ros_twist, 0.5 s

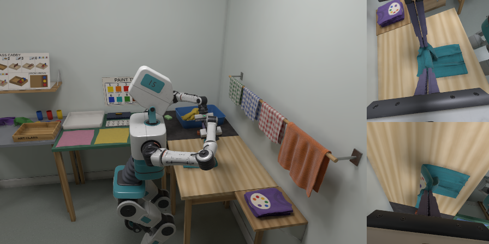R 442 -27 158, 13 42 -90, -99 5 -12, 3. L 451 80 158, 7 -43 -90, -99 9 -12, 5. Base. Camera -9 -1401 1024, 17 88 -44, 98 -18 2

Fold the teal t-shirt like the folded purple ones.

right_twist: {linear: {x: -0.118, y: 0.007, z: -0.040}, angular: {x: -0.10, y: -0.05, z: 0.24}}
right_gripper: {position: 0.000}
left_twist: {linear: {x: -0.120, y: 0.009, z: -0.040}, angular: {x: 0.07, y: -0.06, z: -0.24}}
left_gripper: {position: 0.007}
cmd_vel: {linear: {x: 0.000, y: 0.000}, angular: {z: 0.000}}
